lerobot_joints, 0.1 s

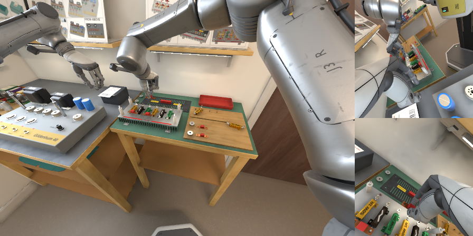R joints 127 22 -114 72 -79 65 -91, 668 87 121, 1 0 -100, 95 -31 1, 0, tips 17 38 134, 17 62 135, 7 47 71, -11 45 62. L joints 94 60 -71 55 135 -100 -78, 693 345 169, 0 -1 -100, 22 98 -1, 20, tips 16 -33 134, 25 -68 135, 7 -68 136, -11 -43 71. Torso joints 564. Base. Head -5 41. Camera 141 -3 421, 75 -6 -65, -8 -100 0
{"right_j1.pos": 127.0, "right_j2.pos": 22.4, "right_j3.pos": -113.5, "right_j4.pos": 71.8, "right_j5.pos": -79.4, "right_j6.pos": 65.1, "right_j7.pos": -91.1, "right_grip.pos": 0, "right_thumb_x.pos": 16.5, "right_thumb_y.pos": 38.2, "right_thumb_z.pos": 133.7, "right_index_x.pos": 17.2, "right_index_y.pos": 61.8, "right_index_z.pos": 134.9, "right_middle_x.pos": 6.9, "right_middle_y.pos": 47.2, "right_middle_z.pos": 71.1, "right_ring_x.pos": -11.1, "right_ring_y.pos": 44.9, "right_ring_z.pos": 62.0, "left_j1.pos": 93.8, "left_j2.pos": 60.5, "left_j3.pos": -70.7, "left_j4.pos": 55.1, "left_j5.pos": 134.7, "left_j6.pos": -100.5, "left_j7.pos": -78.3, "left_grip.pos": 19, "left_thumb_x.pos": 15.6, "left_thumb_y.pos": -32.5, "left_thumb_z.pos": 134.2, "left_index_x.pos": 25.4, "left_index_y.pos": -68.4, "left_index_z.pos": 135.5, "left_middle_x.pos": 7.0, "left_middle_y.pos": -68.5, "left_middle_z.pos": 135.8, "left_ring_x.pos": -10.5, "left_ring_y.pos": -43.2, "left_ring_z.pos": 71.1, "t1.pos": 563.6, "forward.pos": 0.0, "left.pos": 0.0, "turn_left.pos": 0.0, "pan.pos": -4.7, "tilt.pos": 40.6}

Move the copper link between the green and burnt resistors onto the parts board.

{"right_j1.pos": 129.2, "right_j2.pos": 31.6, "right_j3.pos": -114.8, "right_j4.pos": 84.9, "right_j5.pos": -82.3, "right_j6.pos": 63.4, "right_j7.pos": -87.4, "right_grip.pos": 0, "right_thumb_x.pos": 17.5, "right_thumb_y.pos": 49.0, "right_thumb_z.pos": 130.6, "right_index_x.pos": 19.1, "right_index_y.pos": 52.2, "right_index_z.pos": 131.9, "right_middle_x.pos": 6.9, "right_middle_y.pos": 48.2, "right_middle_z.pos": 68.1, "right_ring_x.pos": -11.1, "right_ring_y.pos": 45.5, "right_ring_z.pos": 60.8, "left_j1.pos": 93.8, "left_j2.pos": 60.5, "left_j3.pos": -70.7, "left_j4.pos": 55.0, "left_j5.pos": 134.6, "left_j6.pos": -100.5, "left_j7.pos": -78.4, "left_grip.pos": 19, "left_thumb_x.pos": 15.4, "left_thumb_y.pos": -32.1, "left_thumb_z.pos": 134.2, "left_index_x.pos": 25.4, "left_index_y.pos": -68.4, "left_index_z.pos": 135.5, "left_middle_x.pos": 7.0, "left_middle_y.pos": -68.4, "left_middle_z.pos": 135.8, "left_ring_x.pos": -10.6, "left_ring_y.pos": -43.4, "left_ring_z.pos": 70.5, "t1.pos": 563.5, "forward.pos": 0.0, "left.pos": 0.1, "turn_left.pos": 0.0, "pan.pos": -4.7, "tilt.pos": 40.6}
